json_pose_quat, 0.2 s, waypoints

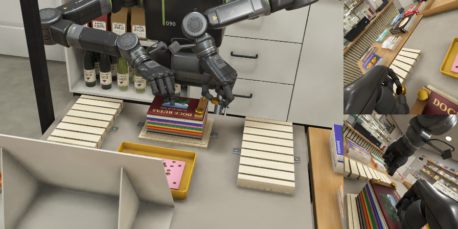R 500 61 884, 36 43 -83, 53 64 56, 0, tips 21 44 80, 17 47 124, 6 43 74, -10 40 66, -23 39 60. L 511 192 908, 1 0 -100, -47 -88 -1, 10, tips 18 -29 106, 18 -64 108, 6 -45 62, -10 -43 56, -22 -42 51. Camera 1547 304 1531, -82 -19 -54, -24 97 2
{"right": {"position": [0.500, 0.061, 0.884], "rotation": [0.100, 0.323, 0.900, 0.276], "gripper": 0.000, "thumb": [0.021, 0.044, 0.080], "index": [0.017, 0.047, 0.124], "middle": [0.006, 0.043, 0.074], "ring": [-0.010, 0.040, 0.066], "little": [-0.023, 0.039, 0.060]}, "left": {"position": [0.511, 0.192, 0.908], "rotation": [0.003, -0.970, 0.242, -0.004], "gripper": 0.010, "thumb": [0.018, -0.029, 0.106], "index": [0.018, -0.064, 0.108], "middle": [0.006, -0.045, 0.062], "ring": [-0.010, -0.043, 0.056], "little": [-0.022, -0.042, 0.051]}}

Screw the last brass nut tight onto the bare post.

{"right": {"position": [0.501, 0.059, 0.861], "rotation": [0.093, 0.329, 0.903, 0.261], "thumb": [0.021, 0.044, 0.081], "index": [0.020, 0.031, 0.117], "middle": [0.006, 0.044, 0.074], "ring": [-0.010, 0.040, 0.067]}, "left": {"position": [0.476, 0.158, 0.905], "rotation": [-0.004, -0.970, 0.245, -0.001], "gripper": 0.000, "thumb": [0.019, -0.039, 0.102], "index": [0.020, -0.052, 0.102], "little": [-0.021, -0.041, 0.052]}}
